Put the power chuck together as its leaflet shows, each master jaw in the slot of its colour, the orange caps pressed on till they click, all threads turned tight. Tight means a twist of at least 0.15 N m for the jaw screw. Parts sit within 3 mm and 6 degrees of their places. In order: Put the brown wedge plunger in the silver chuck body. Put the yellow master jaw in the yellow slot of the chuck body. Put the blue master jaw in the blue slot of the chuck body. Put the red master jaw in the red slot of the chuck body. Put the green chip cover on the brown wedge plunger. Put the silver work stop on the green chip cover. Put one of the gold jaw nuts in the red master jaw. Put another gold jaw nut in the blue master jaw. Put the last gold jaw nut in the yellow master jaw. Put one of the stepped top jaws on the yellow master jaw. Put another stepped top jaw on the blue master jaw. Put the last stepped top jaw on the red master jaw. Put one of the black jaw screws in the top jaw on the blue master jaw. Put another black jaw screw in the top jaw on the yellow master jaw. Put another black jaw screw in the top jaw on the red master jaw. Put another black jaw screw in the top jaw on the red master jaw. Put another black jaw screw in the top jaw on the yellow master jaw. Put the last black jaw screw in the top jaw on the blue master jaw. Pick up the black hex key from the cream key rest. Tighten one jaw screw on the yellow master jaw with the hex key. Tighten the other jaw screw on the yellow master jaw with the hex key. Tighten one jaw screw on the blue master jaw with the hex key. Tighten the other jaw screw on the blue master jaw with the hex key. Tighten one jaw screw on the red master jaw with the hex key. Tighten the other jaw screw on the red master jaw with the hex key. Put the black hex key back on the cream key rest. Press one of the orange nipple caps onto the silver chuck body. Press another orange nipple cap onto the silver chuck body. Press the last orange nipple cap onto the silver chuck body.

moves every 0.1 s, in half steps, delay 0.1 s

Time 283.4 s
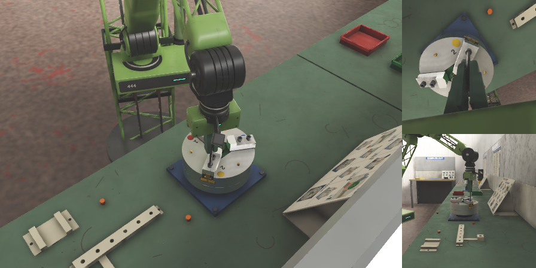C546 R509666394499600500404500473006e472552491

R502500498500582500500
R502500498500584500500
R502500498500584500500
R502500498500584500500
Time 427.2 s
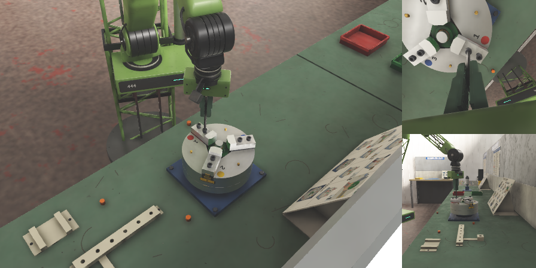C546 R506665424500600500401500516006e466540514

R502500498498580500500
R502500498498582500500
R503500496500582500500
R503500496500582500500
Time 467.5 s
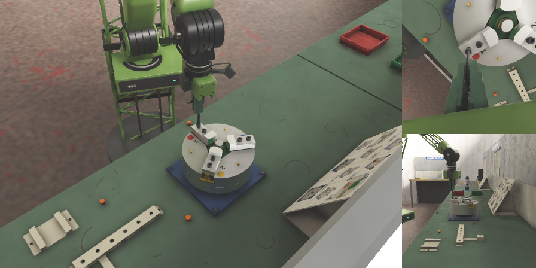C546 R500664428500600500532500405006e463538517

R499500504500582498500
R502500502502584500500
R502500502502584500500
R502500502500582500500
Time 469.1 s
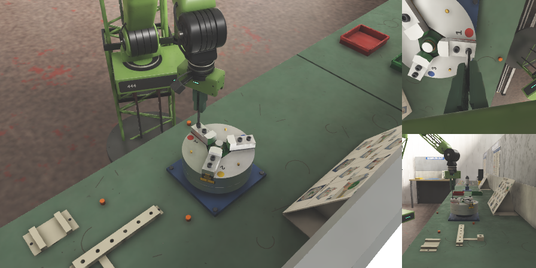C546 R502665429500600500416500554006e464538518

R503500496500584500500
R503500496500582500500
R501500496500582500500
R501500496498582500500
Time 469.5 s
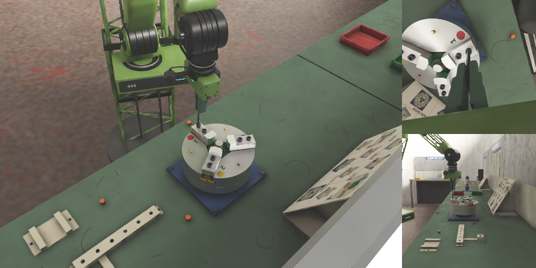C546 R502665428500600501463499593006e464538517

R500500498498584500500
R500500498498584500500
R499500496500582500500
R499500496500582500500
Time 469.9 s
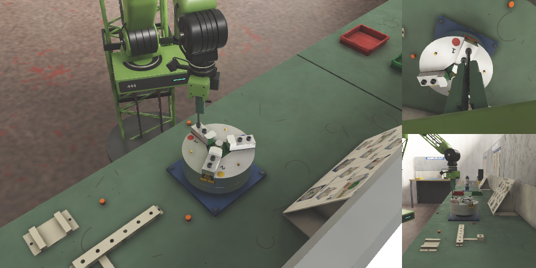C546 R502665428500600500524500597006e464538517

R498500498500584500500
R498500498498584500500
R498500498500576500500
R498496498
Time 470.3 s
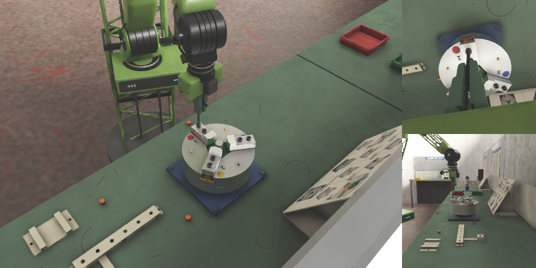C546 R502665427500600500575500566006e464538517

R500492500500504500500
R500486500498492500500
R500486500498490500500
R502492500500466500500
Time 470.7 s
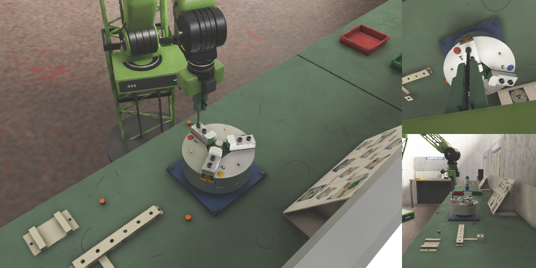C546 R501663427500600500580500560006e464538517

R502498502500436500500
R502500502500422500500
R502498502500418500500
R502500502500418500500
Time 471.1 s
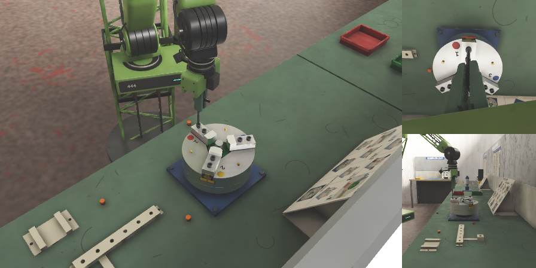C546 R502662428500600500545500590006e464537518

R501500504500420500500
R499500504500420500500
R500500502500418500500
R500500502500418500500
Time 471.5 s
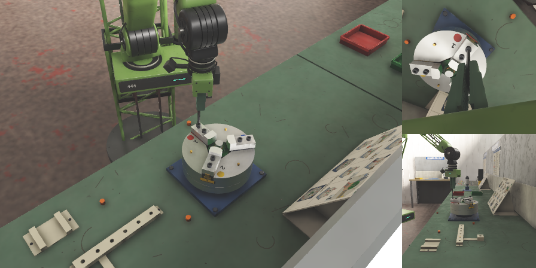C546 R502662428501600500486500599006e464537518

R500500502500420502500
R499500504500420502500
R497500504500418500500
R498500502500418500500
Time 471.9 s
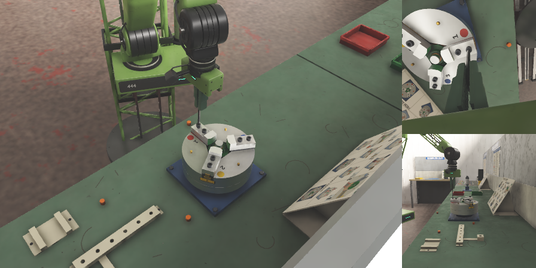C546 R502662429500600500432500573006e464537519

R498500502500418500500
R498500502502420500500
R496498501502420500500
R498500500500418500500
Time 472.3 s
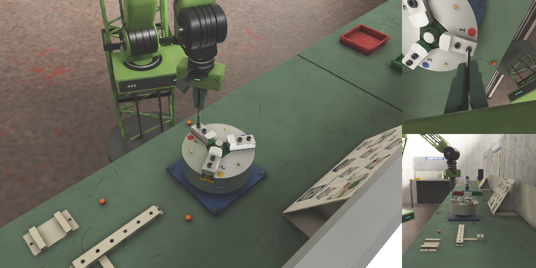C546 R501662429500600500402500521006e463537519

R498500500500418500500
R496500499500418500500
R496500499500420500500
R498500500500420500500
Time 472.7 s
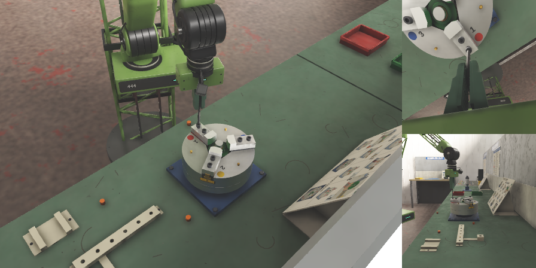C546 R501662429500600500408500461006e463537519

R498500500500418500500
R498500498500418500500
R498498498500418500500
R498500498500418500500
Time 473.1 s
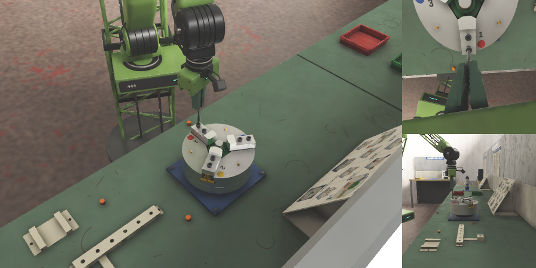C546 R500662429500600500446500416006e463537519

R498500498500420500500
R498500498500420500500
R501500496500418500500
R501500496500418500500
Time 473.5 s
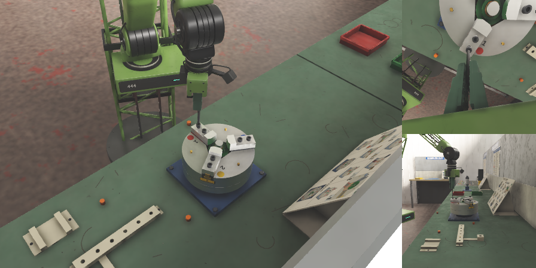C546 R500662428500600500504500400006e463537519

R500500498500418500500
R500500498500420500500
R502500498500420500500
R503500496500418500500
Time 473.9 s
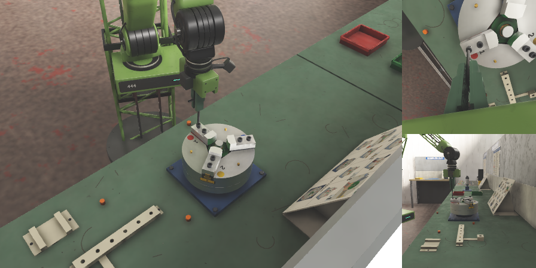C546 R500662428500600500560500420006e463537518

R502500498500418500500
R502502498500436500500
R500508500500470500500
R500512500
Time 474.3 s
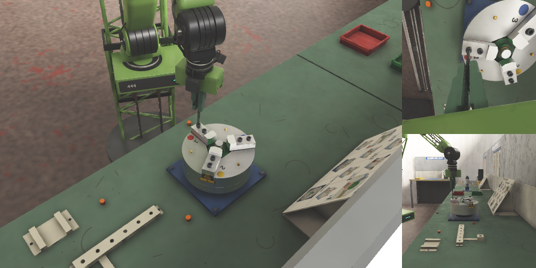C546 R501663427500600500591500460006e463537518

R500512500500500500500
R500510500
hold
hold
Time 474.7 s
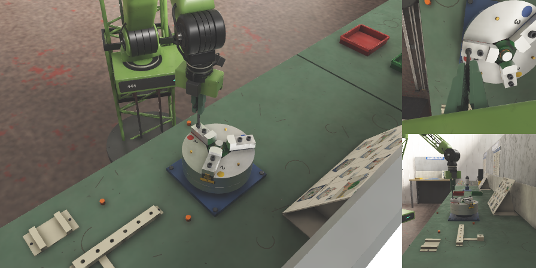C546 R500665427500600500592500460006e464538517

R500500502500532500500
R498500502500566500500
R498500502500580500500
R498500502500582500500
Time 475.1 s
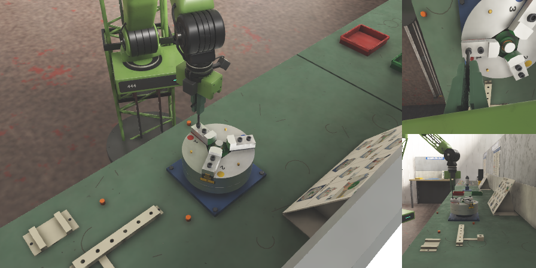C546 R500665427500600500575500434006e464538517

R499500504500580500500
R499500504500580500500
R499500504500580500500
R499500504500580500500
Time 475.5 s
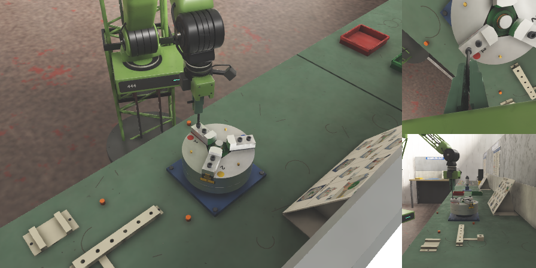C546 R500665428500600500524500403006e463538517

R501500504500580498500
R502500502502582498500
R502500502502582500500
R502500502500580500500
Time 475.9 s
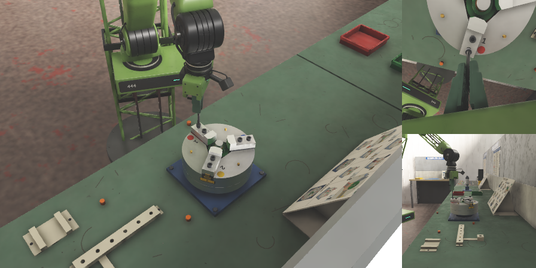C546 R500665429500600500465500406006e463537518

R502500502500580500500
R502500502500580498500
R504500503500580500500
R504500501500582500500
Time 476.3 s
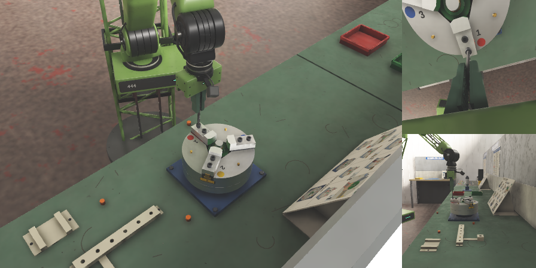C546 R500665429500600500418500442006e463537518

R504500501502582500500
R502500500500580498500
R504500501498580500500
R504500499500580500500
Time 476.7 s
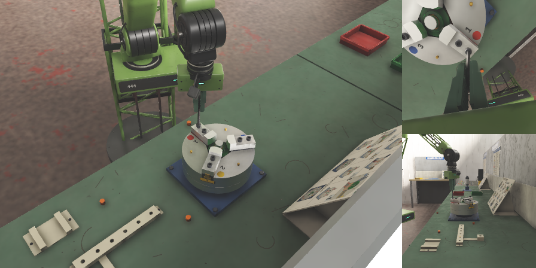C546 R501665429500600500400500499006e464538518

R504500499500580500500
R502500498500582498500
R502500498498582498500
R502500498500580500500
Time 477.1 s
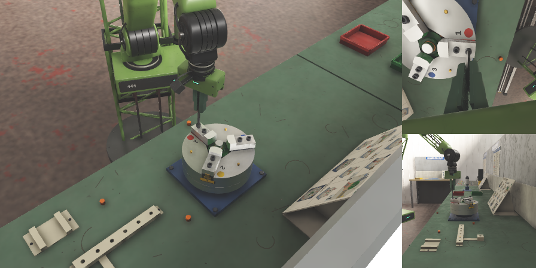C546 R502665429500600501417500556006e464538517

R502500498500580500500
R503500496500580500500
R501500496500582500500
R501500496500582500500
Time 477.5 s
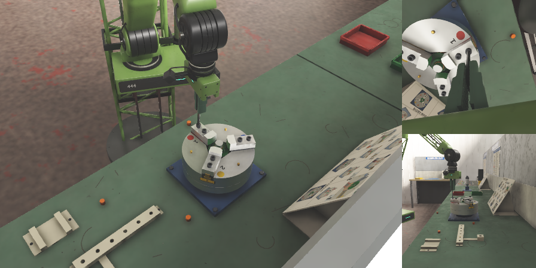C546 R502665428500600501463499593006e464538517

R501500496498582500500
R500500498498582500500
R500500498498584500500
R499500496500584500500
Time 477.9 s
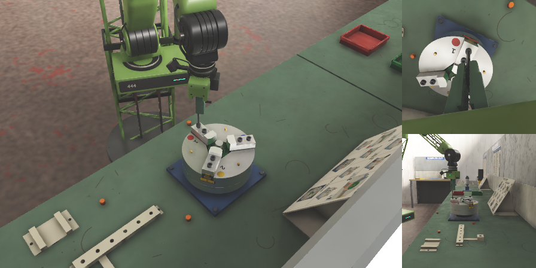C546 R502665428500600500524500597006e464538517

R499500496500584500500
R498500498500584500500
R498500498498574500500
R498496498
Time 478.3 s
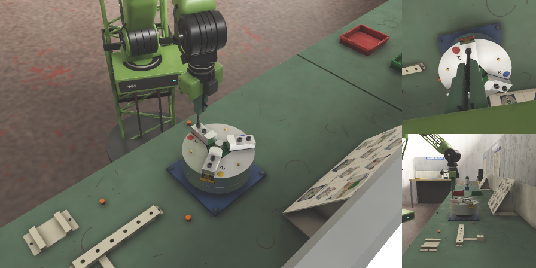C546 R502665427500600500576500565006e464538516

R500492500500504500500
R500486500500492500500
R500486500500488500500
R502492500500462500500
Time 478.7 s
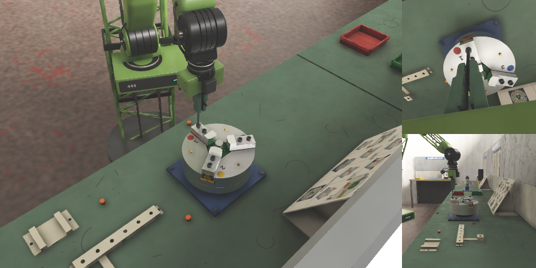C546 R502663427500600500580500561006e464538517

R502498502500434500500
R502500502500422500500
R502500502500420500500
R502500502500418500500
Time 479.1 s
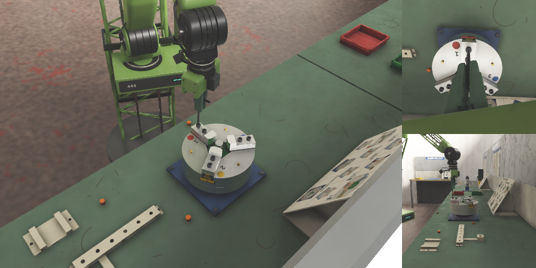C546 R502663428500600500543500590006e464538518

R501500504500418500500
R499500504500420500500
R499498504500420500500
R500498502500418500500
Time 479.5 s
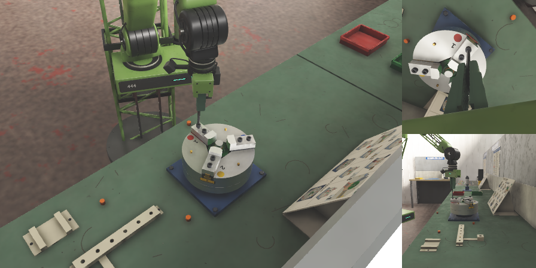C546 R502663428500600500484500599006e464537518

R500500502500418500500
R500500502500418500500
R497500504500420500500
R497500504500420500500
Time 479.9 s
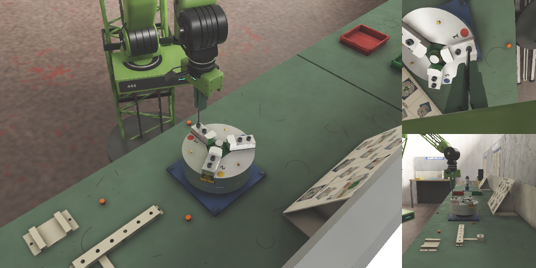C546 R502662429500600500430500572006e464537519

R498500502500418500500
R498500502500418500500
R496500501500420500500
R496500499500420500500
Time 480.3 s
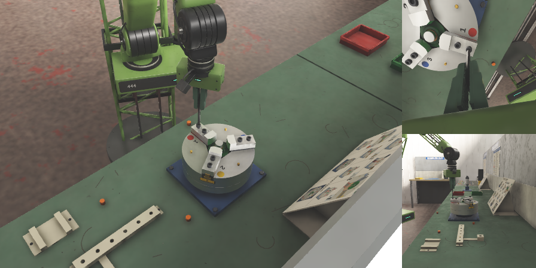C546 R501662429500600500402500519006e463537519

R498500500500418502500
R498500500500418502500
R498500500500418500500
R496500499500418500500
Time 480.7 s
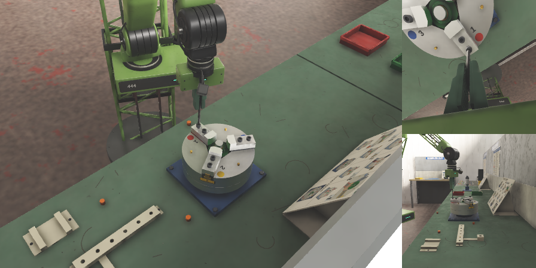C546 R501662429500600500408500460006e463537519

R496500499500420500500
R498498498500420500500
R499500496500418500500
R498500498500418500500
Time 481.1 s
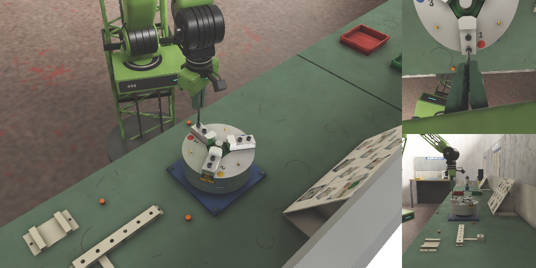C546 R500662429500600500447500415006e463537519

R498500498500418500500
R500500498500418500500
R500500498500420500500
R500500498500420500500
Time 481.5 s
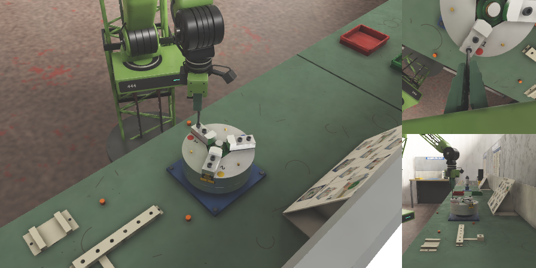C546 R500663428500600500506500400006e463537519

R501500496500418500500
R503500496500418500500
R500500498500418500500
R502498498500420500500
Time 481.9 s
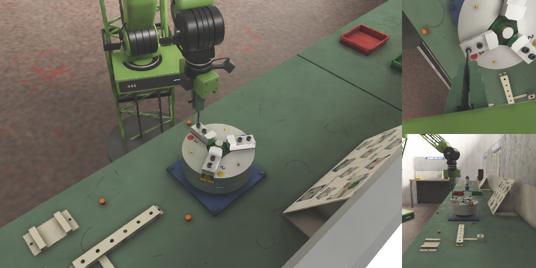C546 R500662428500600500562500421006e463537518

R503500496500420500500
R502504498500440500500
R500510500498472500500
R500512500
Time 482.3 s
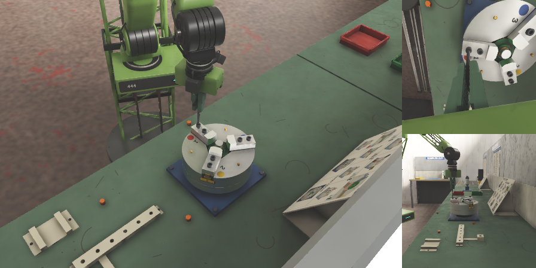C546 R501663427500600500591500460006e463538517

R500512500500500500500
R500510500
hold
hold
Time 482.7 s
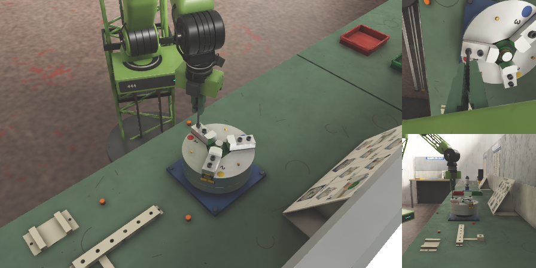C546 R500665427500600500592500460006e464538517

R500500502500534500500
R498500502500566500500
R497500504500580500500
R497500504502580500500
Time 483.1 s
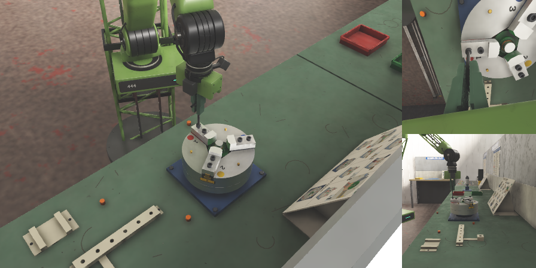C546 R500665427500600499575499434006e464538517

R499500504502580500500
R500500502500582500500
R500500502500582500500
R500500502500580498500
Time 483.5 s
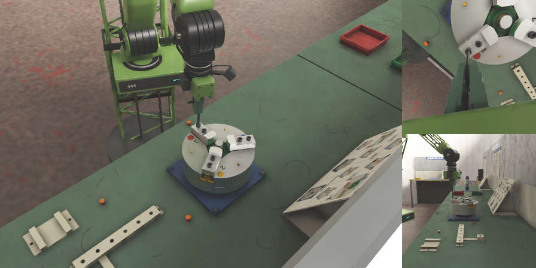C546 R500665428499600499524500403006e463538517

R502500502500580498500
R501500504500580500500
R502500502500580500500
R502500502500580498500
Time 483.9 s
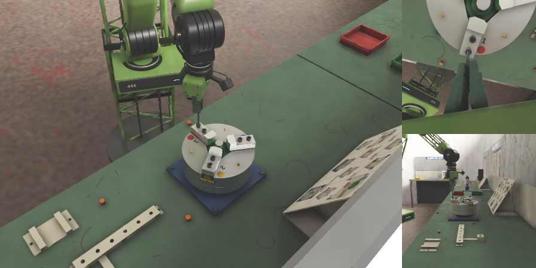C546 R500665429499600500465500406006e463538518

R504500503500582498500
R504500503500582500500
R504500501500580500500
R504500501500580498500
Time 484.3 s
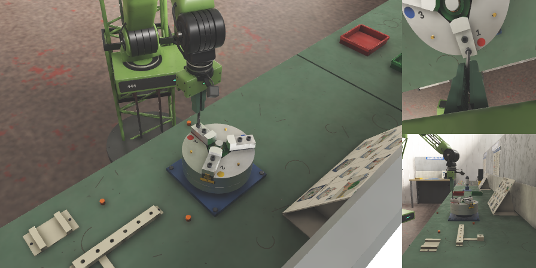C546 R500665429499600500418499443006e464537518

R504500501500580498500
R504500501500582498500
R504500499500582500500
R504500499500580500500
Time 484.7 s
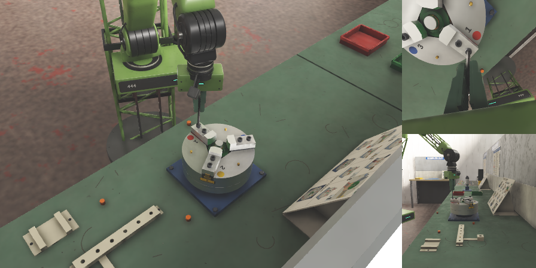C546 R501665429500600500400500499006e464538518

R504500499498580500500
R502500498498580498500
R502500498500580498500
R502500498500582498500
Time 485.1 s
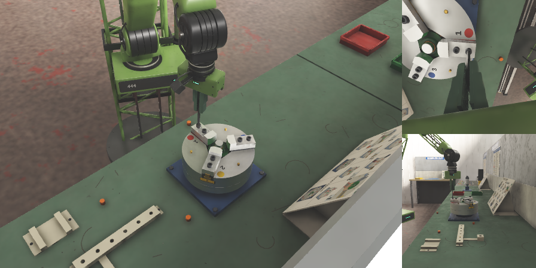C546 R502665429500600500417500556006e464538518

R502500498500582500500
R503500496500580500500
R503500496500580500500
R501500496498580500500
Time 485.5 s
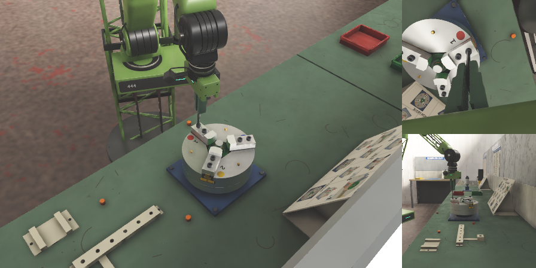C546 R502665428500600501463499593006e464538517

R500500498498582500500
R501500496500582500500
R499500496500580500500
R498500498500582500500
